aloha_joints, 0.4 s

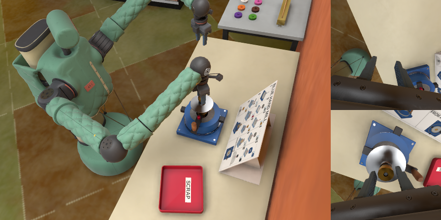R joints 100 22 -76 84 97 -107 -154, 826 3 228, 0 0 -100, 62 -79 0, 46. L joints 134 56 -115 104 115 -96 105, 705 348 271, 0 0 -100, 87 -50 0, 44. Torso joints 444. Base. Camera 1124 -788 1288, -33 50 -80, 91 40 -12
[2.339, 0.972, -2.004, 1.823, 2.013, -1.683, 1.834, 0.40, 1.737, 0.385, -1.334, 1.473, 1.690, -1.873, -2.683, 0.42, 0.444, 0.000, 0.000, 0.000]

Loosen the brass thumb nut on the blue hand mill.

[2.338, 0.971, -2.004, 1.823, 2.013, -1.682, 1.833, 0.40, 1.854, 0.398, -1.512, 1.468, 1.808, -1.762, -1.994, 0.42, 0.444, 0.000, 0.000, 0.000]
